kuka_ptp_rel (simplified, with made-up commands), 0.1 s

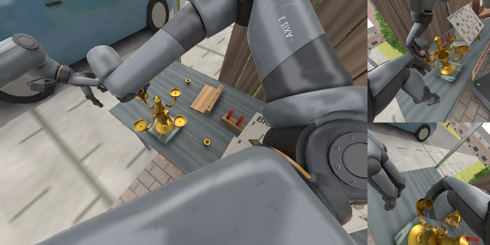R joints 110 40 -104 114 75 -83 131, 542 -4 209, -2 0 -100, 83 -56 -2, 18, tips 13 30 123, 25 65 124, 6 63 124, -13 41 58. L joints 74 63 -69 85 141 -72 -59, 553 128 205, -26 -19 -95, 0 98 -20, 67, tips 17 -5 124, 27 -88 125, 6 -88 125, -13 -41 67. Torso joints 601. Base. Head -23 59. Camera 113 -27 600, 47 -20 -86, -39 -92 0

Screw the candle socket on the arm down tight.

R: PTP_REL {A1 0.07, A2 -0.26, A3 0.07, A4 -0.40, A5 0.78, A6 -0.56, A7 1.02}
R: GRIP(3.1)
L: PTP_REL {A1 0.05, A2 0.01, A3 -0.01, A4 0.08, A5 -0.02, A6 0.03, A7 0.09}
L: GRIP(67.4)
